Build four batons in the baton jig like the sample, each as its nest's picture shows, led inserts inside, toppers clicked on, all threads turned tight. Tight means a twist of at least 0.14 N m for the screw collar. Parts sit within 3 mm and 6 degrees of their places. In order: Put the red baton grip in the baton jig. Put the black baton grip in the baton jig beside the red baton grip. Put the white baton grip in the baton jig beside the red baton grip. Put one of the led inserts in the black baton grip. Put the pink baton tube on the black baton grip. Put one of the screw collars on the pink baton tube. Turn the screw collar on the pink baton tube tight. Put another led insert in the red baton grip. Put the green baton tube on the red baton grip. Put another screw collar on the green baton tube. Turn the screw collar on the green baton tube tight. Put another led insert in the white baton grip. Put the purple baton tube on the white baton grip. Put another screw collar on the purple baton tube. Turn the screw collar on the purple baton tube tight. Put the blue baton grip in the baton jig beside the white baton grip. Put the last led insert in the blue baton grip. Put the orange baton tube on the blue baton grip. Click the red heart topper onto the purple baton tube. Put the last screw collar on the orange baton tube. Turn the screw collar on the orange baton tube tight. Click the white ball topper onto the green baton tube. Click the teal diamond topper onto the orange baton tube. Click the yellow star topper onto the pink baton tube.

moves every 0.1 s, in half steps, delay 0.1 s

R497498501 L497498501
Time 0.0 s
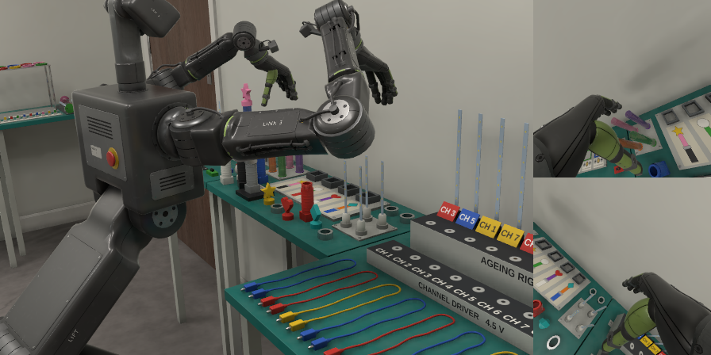C518 R550571598499600500577501564096t515488623i521606624m504606625r487607622l472604602e530564518 L504586710499600500424500435096t515512623i521394624m504394625r487393622l472396602e419572713

L490500500500498500500
L478502500500494500500
L455502498500486500500
L430502495500480500500
L416502495501476498500e441498518
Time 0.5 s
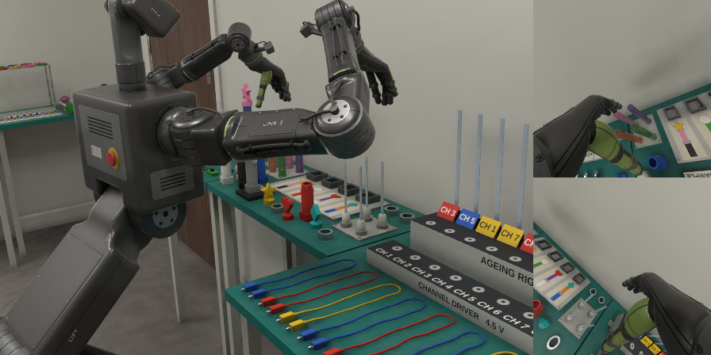C518 R550571598499600500577501564096t515488623i521606624m504606625r487607622l472604602e530564518 L499587710499600500427500431096t515512623i521394624m504394625r487393622l472396602e416573715

L414504494500474500500e435480516
L429502494499480502500e443474512
L453502497499486502500e461482507
L477498498500492500500e478488504
L490500500
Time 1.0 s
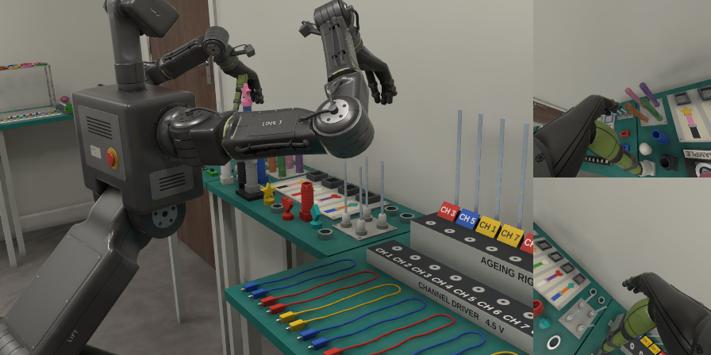C518 R550570598499600500577501564096t515488623i521606624m504606625r487607622l472604602e530564518 L480588708500600501442501419096t515512623i521394624m504394625r487393622l472396602e402569718

L496498499
hold
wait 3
L497496501
hold
hold
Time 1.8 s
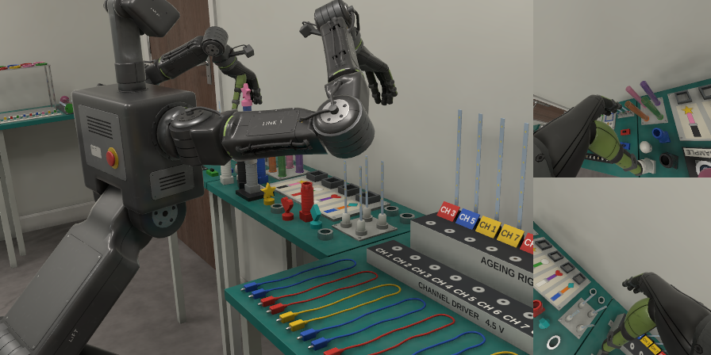C518 R550571598499600500577501564096t515488623i521606624m504606625r487607622l472604602e530563518 L479588708500600501443500418096t515512623i521394624m504394625r487393622l472396602e401569718

hold
Lm500502500
Li498500500m500519499r500511501l500502501
L497498498i496500500m500544485r500542494l502524507
Li495500500m501554462r502563467l506554496
Lm502540457r503550448l507560468
Li498500500m502517470l505537455
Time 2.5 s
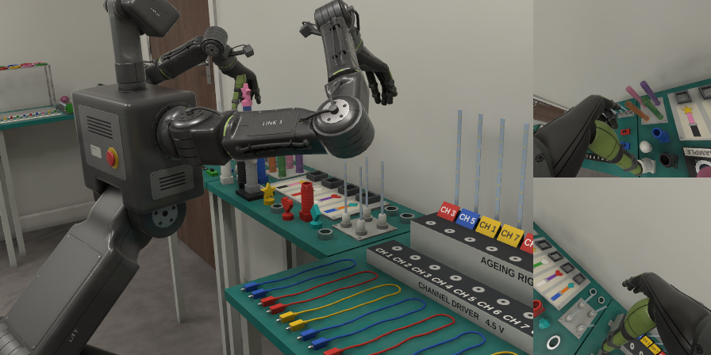C518 R550571598499600500577501564096t515488623i521606624m504606625r487607622l472604602e530563518 L479588708500600501443500418076t515512623i517395624m505448598r488451601l476439605e401569718

Lm501504488l501510465
Lm500501494l500500486
Lm500500495r500499495l500499494
Rm500498500
Ri498500500m500481499r500489501l500498501
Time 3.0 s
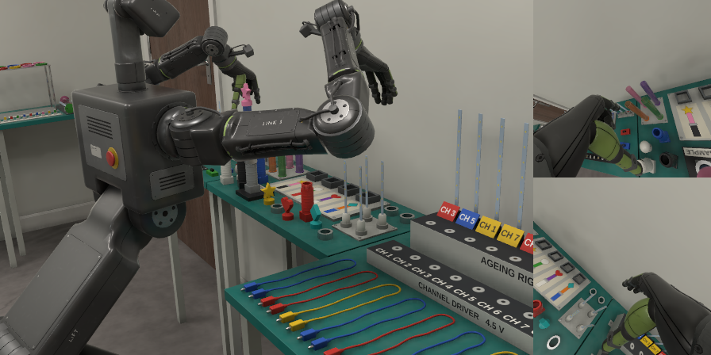C518 R550571598499600500577501564096t515488623i521606624m504606625r487607622l472604602e530563518 L479588708500600501443500418072t515512623i515394624m506457575r490460568l479461561e401569718

Ri496500500m500456485r500458494l502476507
Ri495500500m502445462r502437467l506446496
Rm502460457r503450448l507440468
Ri498500500m502483470l505463455
Rr501497480l501490465
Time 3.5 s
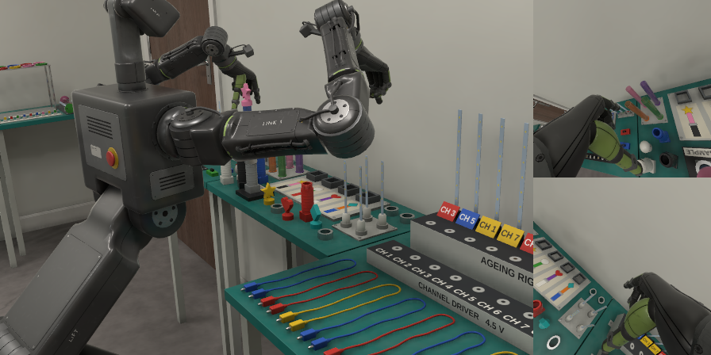C518 R550571598499600500577501564073t515488623i516604624m505547590r489542590l477549597e530563518 L479588708500600501443500418072t515512623i515394624m506456574r490460566l479461560e401569718

Rm500499494l500500486
Rm500500495r500501495l500501494
R498492499 L497494501
R498482499r500500498e500486500 L497482501e500484500
R496468499r500500499e500470500 L498468499e500468500
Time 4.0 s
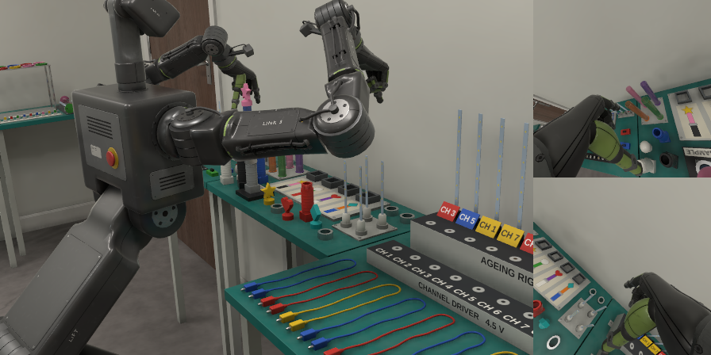C518 R550570598499600500577501564072t515488623i515606624m506543574r490540567l478539560e530563518 L479587708499600501443500418072t515512623i515394624m506456574r490460566l479461560e401569718

R496456499e500458500 L498456499e500458500
R497448501e502454504 L497448501e503454499
R497444501e502452504 L497446501e503452499
R497450501e501454503 L498450499e500454500
R498458499e500460500 L498458499e500460500
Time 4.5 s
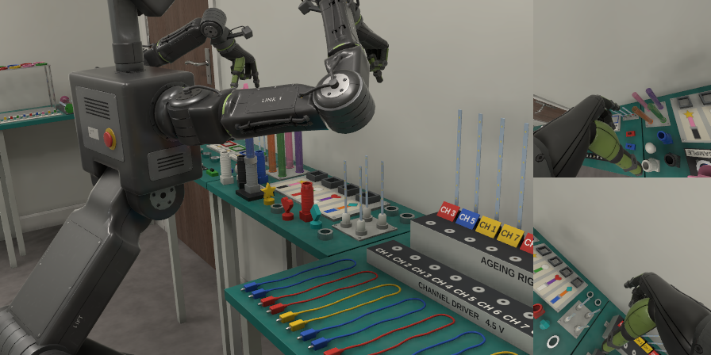C518 R550558598499600500577501564072t515488623i515606624m506543574r490540566l479539560e530552519 L479576708499600501443500418072t515512623i515394624m506456574r490460566l479461560e401557718

R498458499e500460500 L498458499e500460500
R498458499e500460500 L498458499e500460500
R497460501e500462500 L497460501e500462500
R496460499e500462500 L496462499e500464500
R496460499e500462500 L496460499e500462500
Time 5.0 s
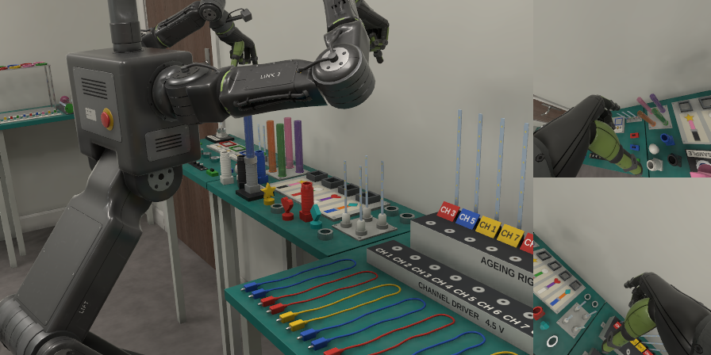C518 R550546598499600500577501564072t515488623i515606624m506543574r490540566l479539560e530541519 L479563708499600501443500418072t515512623i515394624m506456574r490460566l479461560e401546718

R497464501e499464497 L497464501e499464502
R498474499e499468494 L498474499e497468501
Re498482496 L498488499
hold
hold
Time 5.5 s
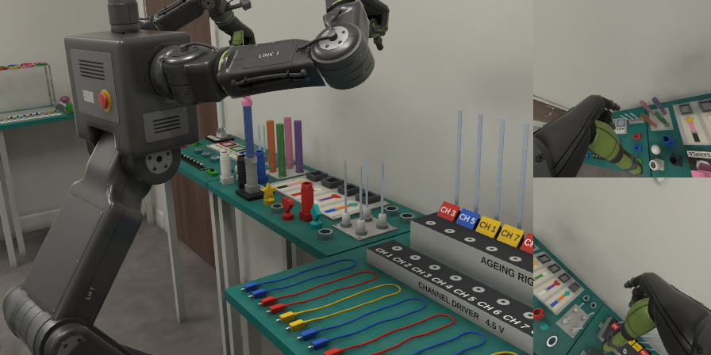C518 R550540598499600500577501564072t515488623i515606624m506543574r490540566l479539560e529533518 L479557708500600501443500418072t515512623i515394624m506456574r490460566l479461560e401538718

hold
hold
R497496501 B500500499
B500504489
B500511472
B501517455
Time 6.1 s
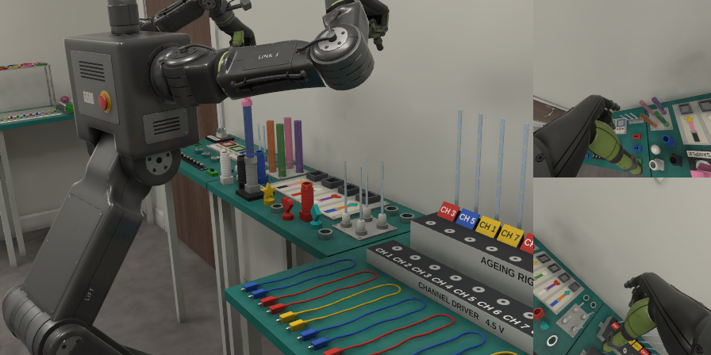C518 R550540597499600500577501564072t515488623i515606624m506543574r490540566l479539560e528533517 L479557708500600501443500418072t515512623i515394624m506456574r490460566l479461560e402538719

L492498504498500499500 B501520448
B501519452
B501514465
B501507483
hold
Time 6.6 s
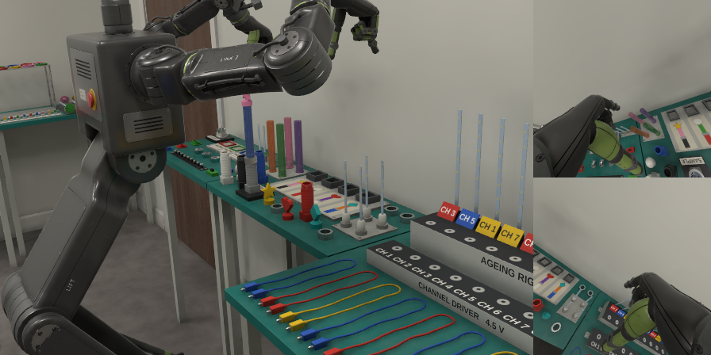C518 R543540584499600500586501550072t515488623i515606624m506543574r490540566l479539560e509533507 L492557704500600500430500429072t515512623i515394624m506456574r490460566l479461560e418538727

hold
hold
hold
hold
hold
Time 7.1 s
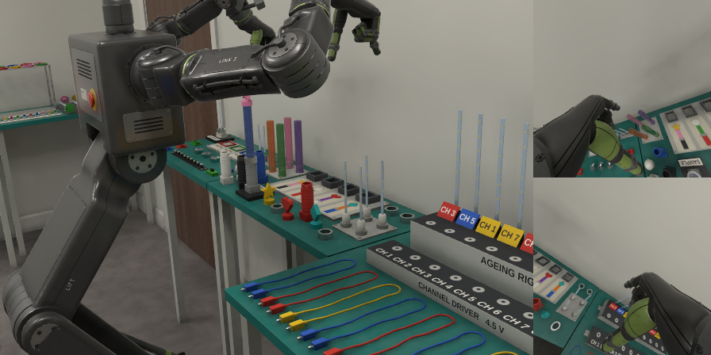C518 R544540582499600500587501549072t515488623i515606624m506543574r490540566l479539560e509533507 L494557703500600500429500430072t515512623i515394624m506456574r490460566l479461560e419538728

hold
hold
hold
B500503497
B499514487
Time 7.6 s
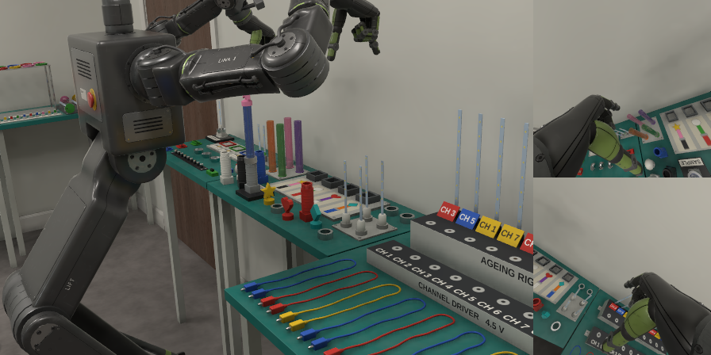C518 R544540582499600500587501549072t515488623i515606624m506543574r490540566l479539560e509533507 L494557703500600500429500430072t515512623i515394624m506456574r490460566l479461560e419538728

B498529473
B498541464
B499543462
B499537468
B499522480
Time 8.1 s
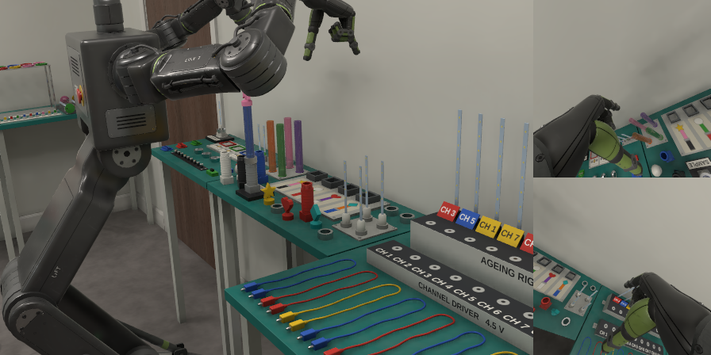C518 R530539584500600500592500539072t515488623i515606624m506543574r490540566l479539560e492533512 L495557710500600500422500438072t515512623i515394624m506456574r490460566l479461560e422538740

hold
hold
hold
hold
hold
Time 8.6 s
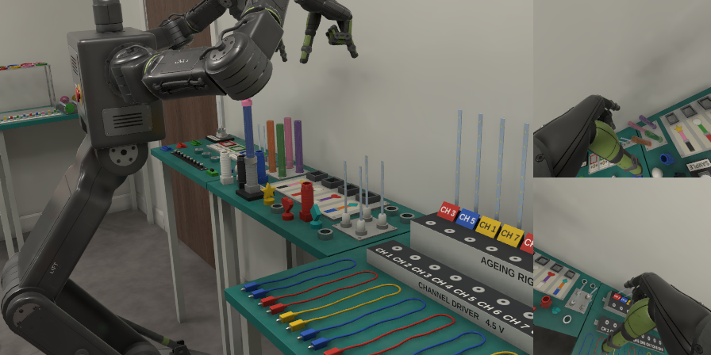C518 R531541581499600501593501537072t515488623i515606624m506543574r490540566l479539560e485533513 L498557708500600501420500440072t515512623i515394624m506456574r490460566l479461560e426538743

hold
hold
hold
hold
hold
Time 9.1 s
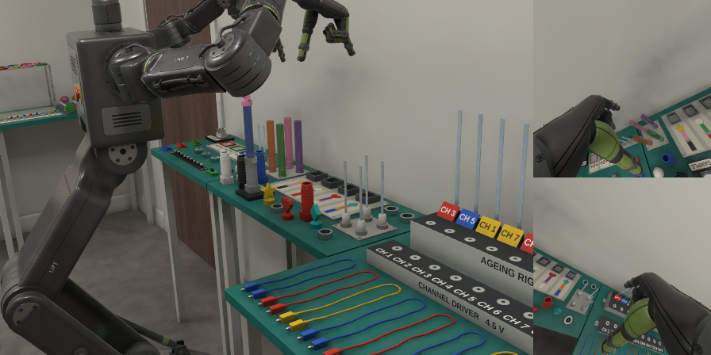C518 R529540583499600500593501537072t515488623i515606624m506543574r490540566l479539560e485533514 L496557710500600500420500440072t515512623i515394624m506456574r490460566l479461560e425538744

R496514509500502500500t500510502i500490502 Lt500490502i500510502
R492532521500504500500t500512501i500489501 Lt500488502i500511502
R489560536500508500500t500513501i500486501 Lt500486501i500514501
R485584546500512500500t500510500i500489500 Lt500490500i500511500
R484602555498514499500t500511500i500488500 Lt500491499i500510499
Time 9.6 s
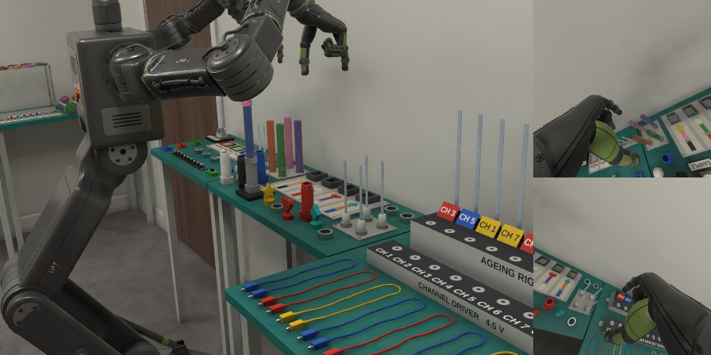C518 R528550588499600500595501533051t515501625i515591625m506543574r490540566l479539560e486535514 L496557710500600500420500440051t515498625i515409626m506456574r490460566l479461560e425538744

R482610558499516497500t500511500i500489500 Lt500491500i500510500
R481612560501516498500t500510500i500495500 Lt500489500i500505500
R481612560500516500500t500503500i500495500e538528541 Lt500496500i500505500
R482612561500516500500t500502500 Lt500498500i500504500
R482612561501516498500t500502500 Lt500498500
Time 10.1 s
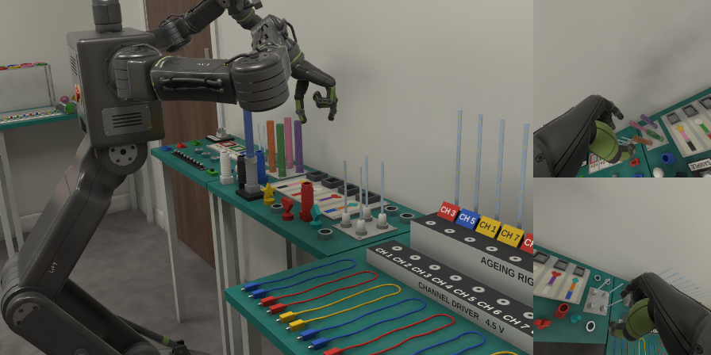C518 R524581604499600499598501518032t515514625i515578626m506543574r490540566l479539560e494542522 L497557710500600500420500440033t515486625i515421625m506456574r490460566l479461560e425538744

R481612560501516498500t500503500 Lt500501500i499500500
R482612558500514500500t500508499i500491499m500500499r500500499l500500499 Lt500491499i500510499m500500499r500500499l500500499
R483604552500514500500t500502500i500499500m500501500r500501500l501500500e525556573 Lt500498500i500501500m500500501r499500500l501500500
R485590546501514498500r500500501e517550563 Lt500490499i501508499m500500499r500500499l500500499
R489564534501510498500m500500501r500500501e510538546 Lt500502500i500495500m500500501r500500501l500500501
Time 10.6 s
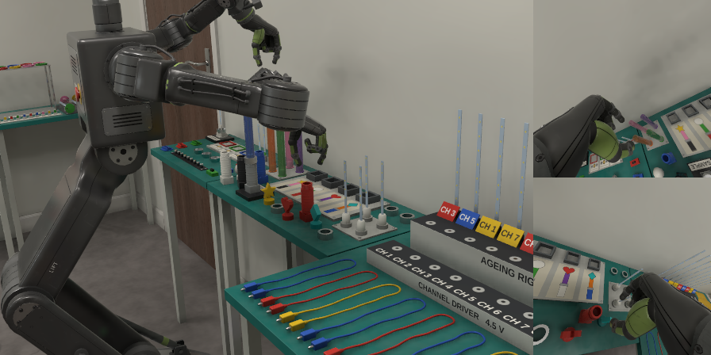C518 R519611619499600499600501505025t515519624i516574625m506544574r490540566l479539559e503557540 L497557710500600500420500440025t515481624i515427625m506457574r490460566l479461559e425538744

R491540520
R494516508500502500500
hold
Lr500500499
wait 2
R500498500
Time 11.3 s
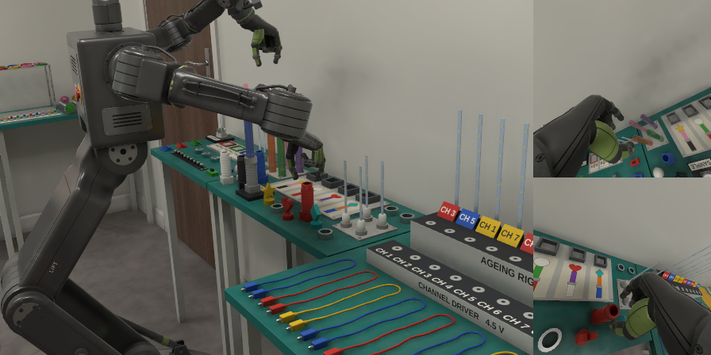C518 R518619623500600499600500501027t515518625i516576625m506544575r490540566l479539560e505563548 L496557710500600500420500440028t515483624i515423625m506457575r490460566l478461560e425538744

R498502499t500504500i500497500r500500499
R497510498t500510499i500492499m500500498r500500498l500500499
R497522498t500505499i500497499m500500499r500500499l499500500
R497534498t500499500i499500500m500500501r500500501
R497536498m500500501r500500501l500500501
R498526499
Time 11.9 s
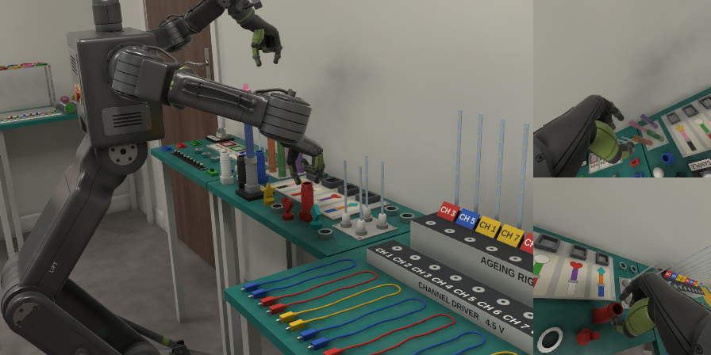C518 R518624623500600499600500501019t515524624i515572625m506543574r490540566l478539559e504566548 L496557710500600500420500440029t515483624i515423625m506457575r490460566l478461560e425538744

R498514499
hold
hold
Rt500506500i500495500
R500498500
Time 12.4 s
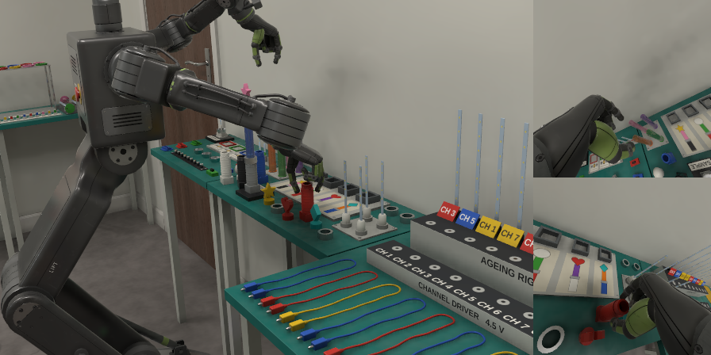C518 R517628623500600499600500501022t515521625i515573625m506543574r490540566l479539560e503568548 L496557710500600500420500440029t515483624i515423625m506457575r490460566l478461560e425538744

Rt500506500i500495500
Rt500501500i500499500
Rt501507498i501493498m500500499r500500499l500500499
Rt501513496i502486496m500500497r500500497l501500497
R498500499t501517495i502483495m500500497
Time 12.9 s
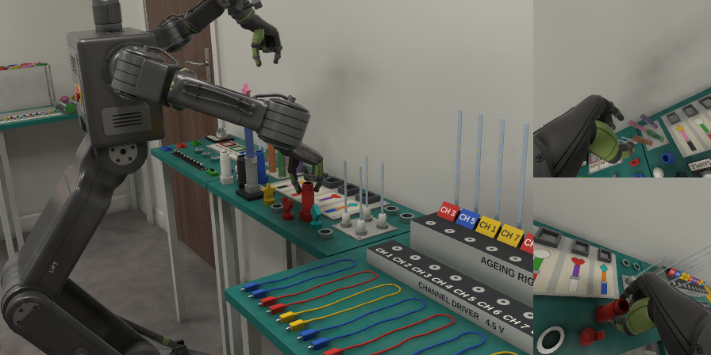C518 R518628623500600499600500501016t515526625i515569625m506543574r490540566l479539560e503568548 L496557710500600500420500440029t515483624i515423625m506457575r490460566l478461560e425538744

Rm500500497r500500497l501500497
Rm500500497r500500497l501500497
Rm500500497r500500497
Rm500500497r500500497l500500498
hold
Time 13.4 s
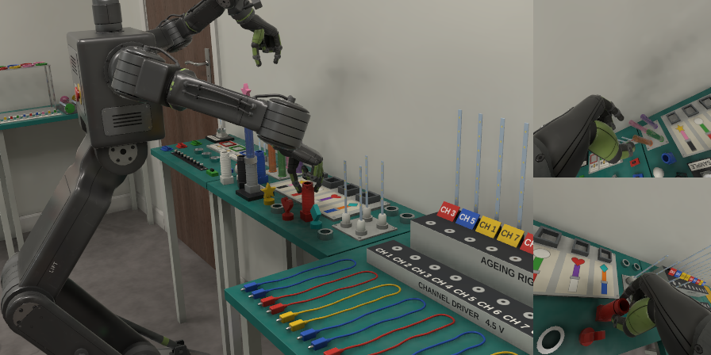C518 R518628623500600499600500501014t515527624i515568625m506543569r491540561l480539555e503568548 L496557710500600500420500440029t515483624i515423625m506457575r490460566l478461560e425538744

Rm500500497r500501497l500500498
hold
Rm500500497l500501498
Rm500501498r499501499
R497498498
hold
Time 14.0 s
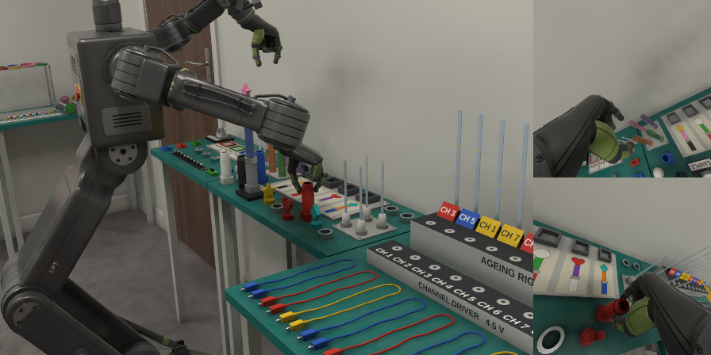C518 R518628623500600499600500501014t515527624i515568625m506544564r490541557l479540552e503568548 L496557710500600500420500440029t515483624i515423625m506457575r490460566l478461560e425538744

Rm500501499r500501499l500501499
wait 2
R498484499
R501468503
R507458522500498500500e512478521
R513456548500496500500e519478543
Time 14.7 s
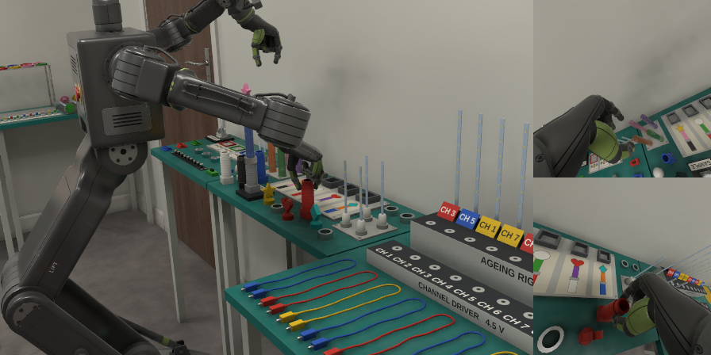C518 R518625623500600499600500501015t515527624i515568625m506545562r490542556l478541551e504567548 L496557710500600500420500440029t515483624i515423625m506457575r490460566l478461560e425538744

R526464579500494500500e520486573
R535476604500494500500e519490596
R540484618500494500500
R542492619500494500500
R540498618501494498500
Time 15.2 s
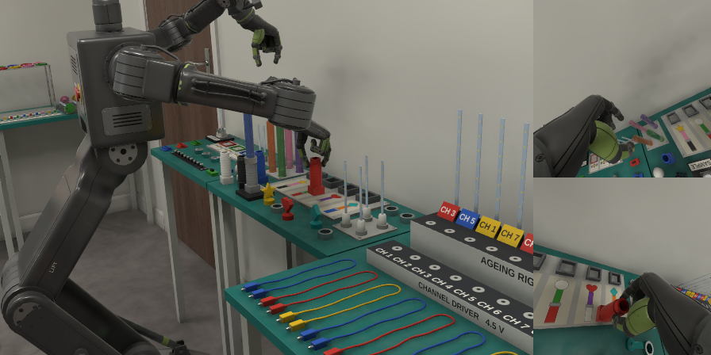C518 R526618646499600499600501506015t515527624i515568625m506545562r490542556l478541551e508563568 L497557710500600500420500440029t515483624i515423625m506457575r490460566l478461560e425538744

R541500616501492498500
R541504606
R535506593501494498500e474494594
R526508564
R517508536
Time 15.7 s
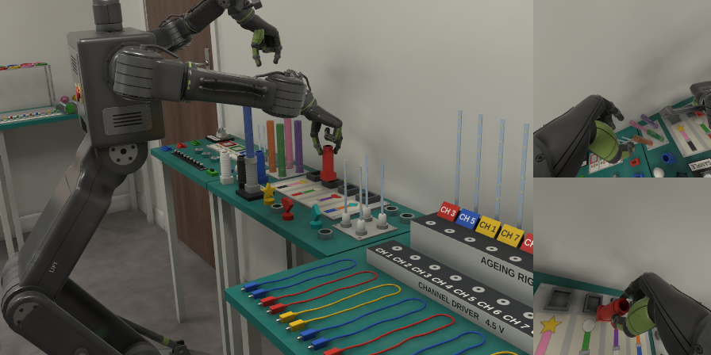C518 R537619677499600499599501511014t515527624i515568625m506545562r490542556l478541551e504562597 L496557710500600500420500440029t515483624i515423625m506457575r490460566l478461560e425538744

R508504513
R502500501
hold
hold
hold
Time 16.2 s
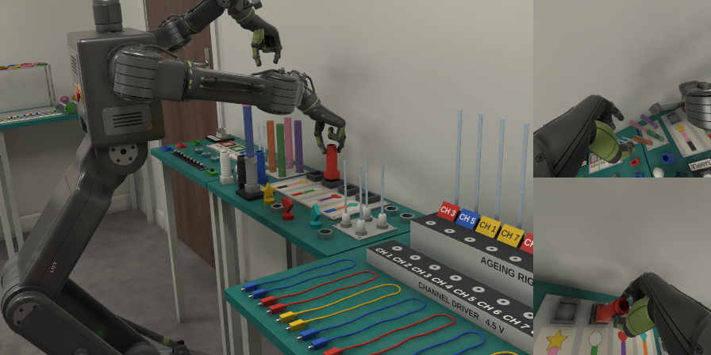C518 R539620682500600499599500512014t515527624i515568625m506545562r490542556l478541551e501562603 L496557710500600500420500440029t515483624i515423625m506457575r490460566l478461560e425538744

hold
R498500499503498499500
R499502497504498498500
R499504497505498496500
R499506497
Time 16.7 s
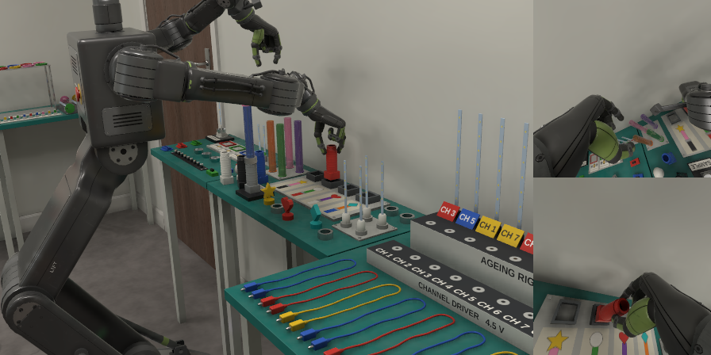C518 R539621682500600501599499513014t515527624i515568625m506545562r490542556l478541551e502563602 L496557710500600500420500440029t515483624i515423625m506457575r490460566l478461560e425538744

R498508499
R498508499
R497506498
R498506496
R499508497
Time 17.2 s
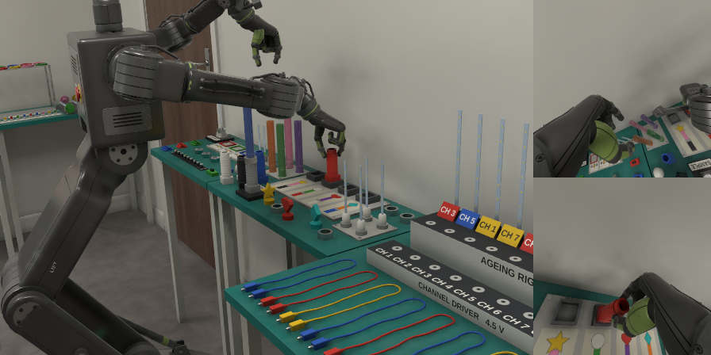C518 R539623682502600502599498514014t515527624i515568625m506545562r490542556l478541551e501565601 L496557710500600500420500440029t515483624i515423625m506457575r490460566l478461560e425538744

R499508497
R499508497
R499506497
R497504498
hold
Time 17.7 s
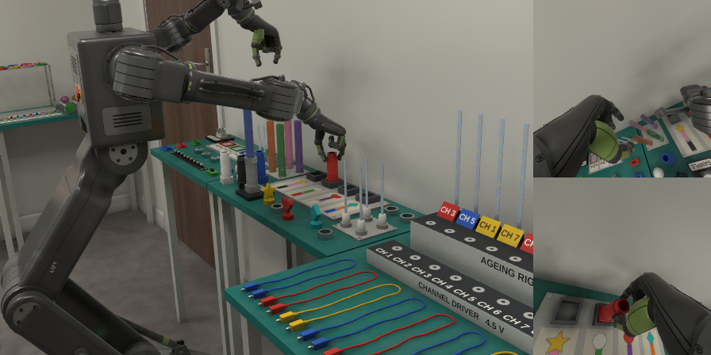C518 R539626682501600502599498514014t515527624i515568625m506545562r490542556l478541551e501566602 L496557710500600500420500440029t515483624i515423625m506457575r490460566l478461560e425538744

hold
R499498497
hold
Rt500508498i502492498 L495506497500502500500i500501500
R498498499t500501500i500499500 L490518493500504500500
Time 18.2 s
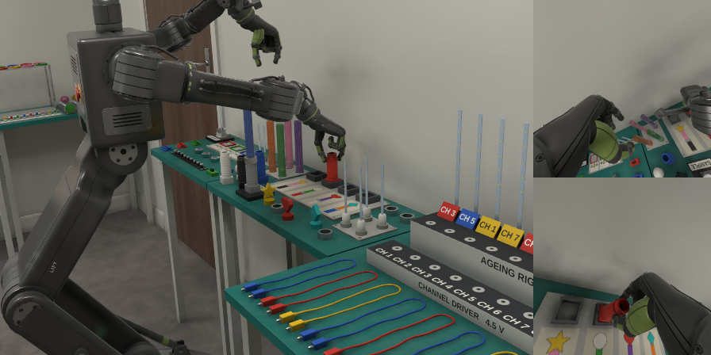C518 R539626682502600502599498514014t515527624i515568625m506545562r490542556l478541551e501566602 L496557710500600500420500440029t515483624i515423625m506457575r490460566l478461560e425538744

Rt500498500i500502500 L482538487500510500500
Rt500496500i500504500 L474564482500516500500
R497490498t500496500 L467586477500520500500
R498474496 L461600473500524500500
R497456493504498501500t500495500i500503500m500499505r500499504l500500503 L457606470500526500500e445544516
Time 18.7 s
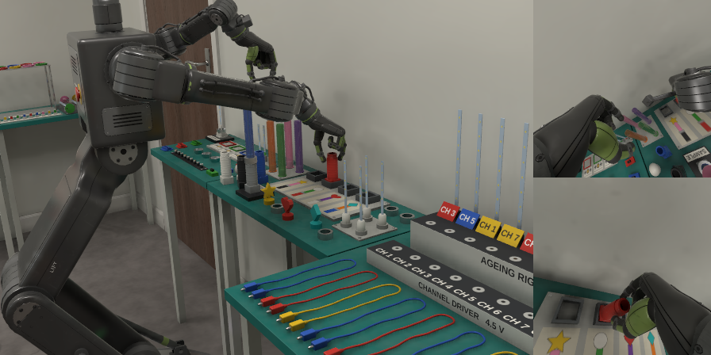C518 R539626682501600502599498514020t515523624i515572625m506545562r490542556l478541551e501566602 L491571707500600500414500449028t515483624i515424625m506457575r490460566l478461560e419546747

R492446490510496502500t500495500i500503500m500498507l500499503 L457606470500526500500e445540513
R479456474521492505500m500498507r500499507l501498506 L458606469500526500500e448544508
R457482450533486508500m500500506l500500503e528514390 L458608469500526500500e452542503
R439508431544482511500i500501500m500500505r500500504l500500503e516536358 L460602470500524500500e456536501
R425526421549480514500l500500502e496552341 L464590475500522500500e461530500
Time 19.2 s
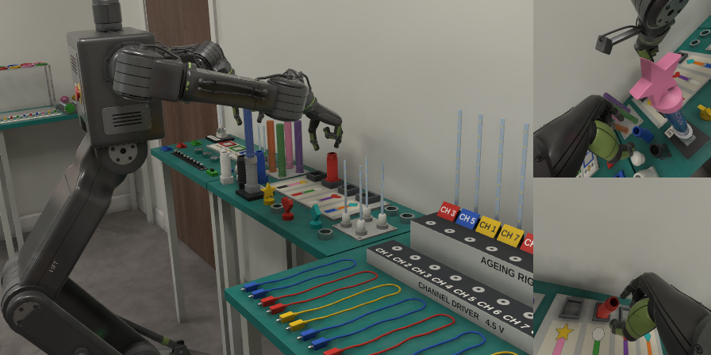C518 R535616679499599513598499518026t515518624i515575625m506543570r490541562l479540556e506564586 L481598701500600501405500470028t515483624i515424625m506457575r490460566l478461560e405558749

R431526430543482515500r500500502 L472568481500518500500
R449520450531486512500 L480546486500512500500
R471508475517492507500l500500501 L489524495
R490504490507496505500 L496508499500502500500
hold
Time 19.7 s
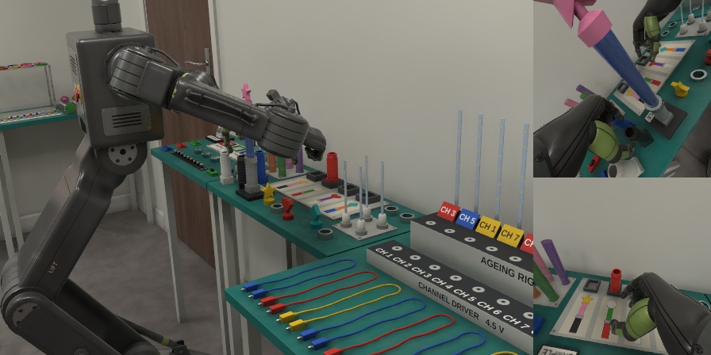C518 R519621664484587546595500532027t515518624i515576625m506543574r490541566l478540559e503575556 L474618695500600501401500486028t515483624i515424625m506457575r490460566l478461560e398563749

Rl501499501
R497498498
hold
hold
L499498497
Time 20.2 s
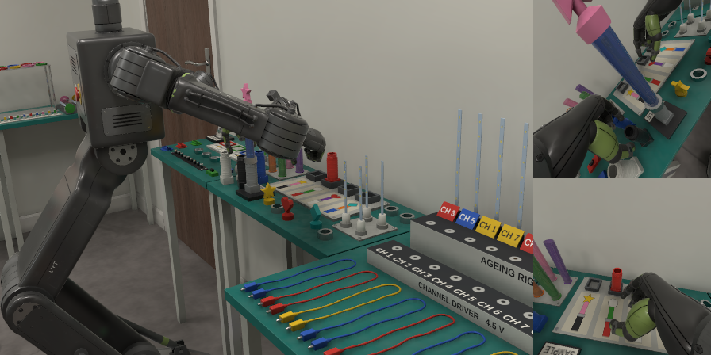C518 R518621664483587547594501533027t515518624i515576625m506543574r490540566l479539560e503575555 L474619696500600501401500486028t515483624i515424625m506457575r490460566l478461560e398563749

hold
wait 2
L500506500t500498500i500502500l500500499
L500516500500498500500t500492499i500507499m500500498r500500499l500500498
L500528500t500497500i500502500m500500499r500499500l501500500
L499534497t500492499i500507499m500500498r500500499l501500499
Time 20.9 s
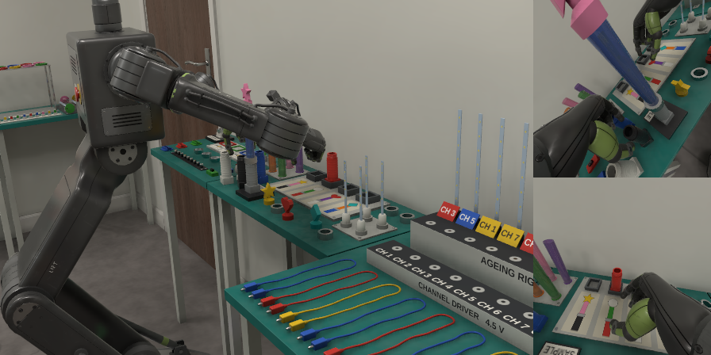C518 R518621663483587547594501533027t515518624i515576625m506543574r490540566l479539560e503575555 L474620696499600501401500486024t515481624i515426625m506457574r490460566l478461559e398564749

L498530499t500499500i500502500m500500501r500500501l500500501
L498520499501500498500t501492499i501508499m500500499r500500498l500500498
Lt500504501i500497501m500500501r500500501l500500501
L499502497i499496501m500500501
Lt499506501i499495501
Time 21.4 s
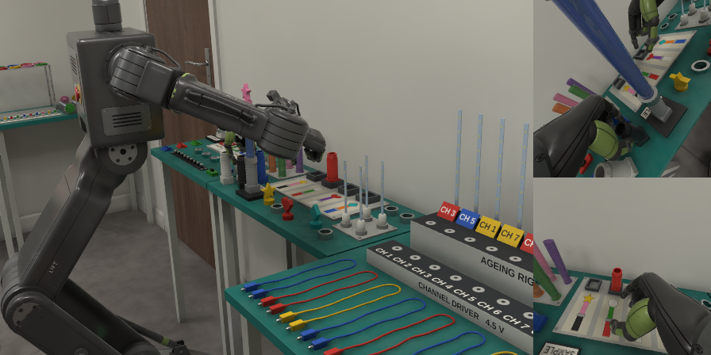C518 R518621664483587547594501533027t515518624i515576625m506543574r490540566l479539560e503575556 L474627696500600501401500485017t515475624i516431625m506457573r490460565l479461558e398567748

Lt500494499i500505499r500500499l500500499
L498498499t501486497i502513497m500500497r500500497l500500497
Lt500494500i500505500m500499500r499500500l501500500
Lt499500500i499500500m500500501r500500501l500500501
Lt500494499i500506499m499500500r500499500l501500500
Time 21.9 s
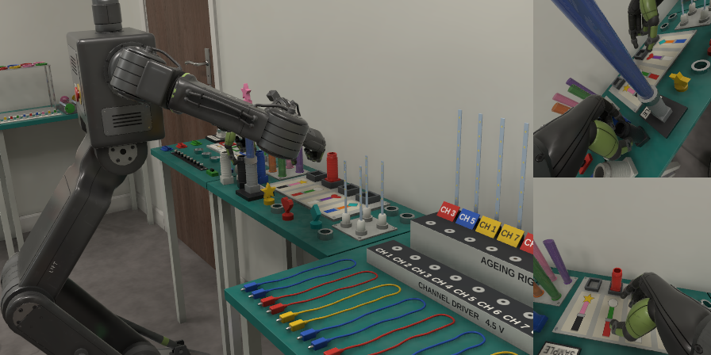C518 R518621664483587547594501533027t515518624i515576625m506543574r490540566l479539560e503575556 L474628696500600501401500485015t515474624i516432625m506457572r490460564l478461558e398568748

Lt501486496i502513496m500500497r500500497l500500497
Lt501484496i502515496m500500497r500500497l501500497
Lt502484496i502516496m500500497r500500497
Lm500500497r500500497l501499498
L498500499m500500497l500500498
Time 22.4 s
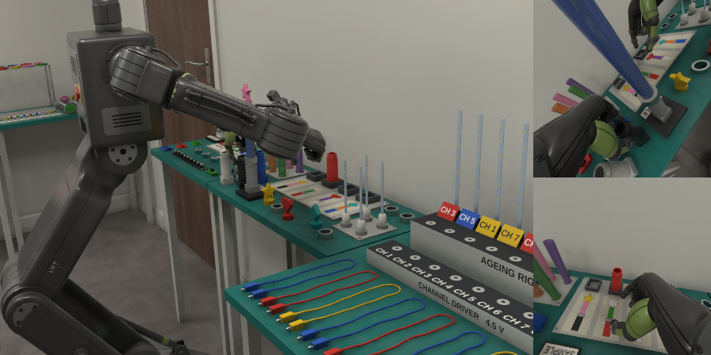C518 R518621664483587547594501533027t515518624i515576625m506543574r490540566l479539560e503575556 L474628696500600501401500485014t515473624i515432625m506457570r490460562l479461556e398568748

Lt501484496m500500497r500500497l500500498
Li502515496m500500497l500500498
hold
L499492497m500500497r500499498l500499498
L499478497
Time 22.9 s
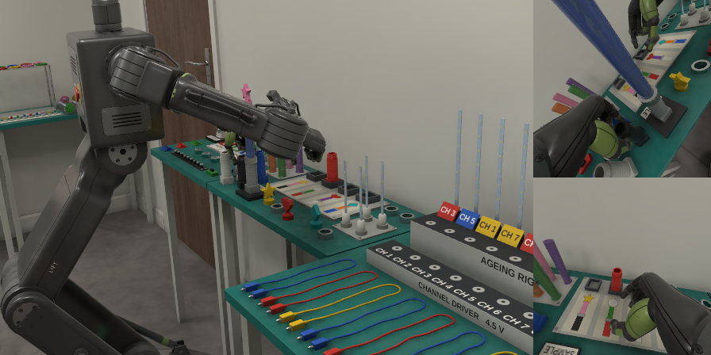C518 R518621663483587547594501533027t515518624i515576625m506543574r490540566l479539560e503575556 L474628696500600501401500486014t515473624i515433625m506456566r490460559l479460553e398568748

L504454498
L510428500500496500500m500499499r499499499l500499499
L520406499500494500500e528464505
L533392498500492500500e544458504
L550394501500492500500m500499500r500498499
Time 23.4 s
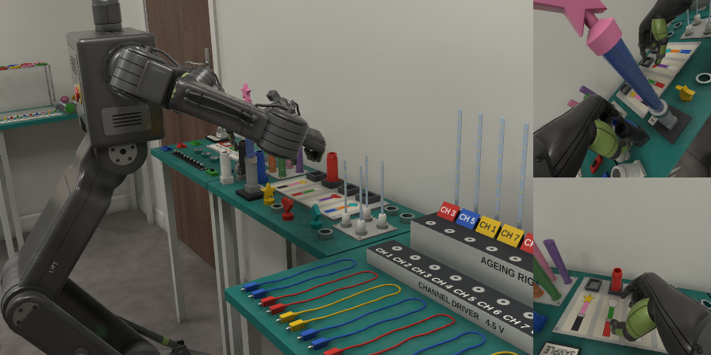C518 R518621664483587547594501533027t515518624i515576625m506543574r490540566l479539560e503575556 L476613696500600501401500483014t515473624i515433625m506456563r490459557l478459551e401562749

L565408501500492500500
L578436500500492500500
L587470502500494500500
L591508502500494500500
L595542503501492498500e564520467
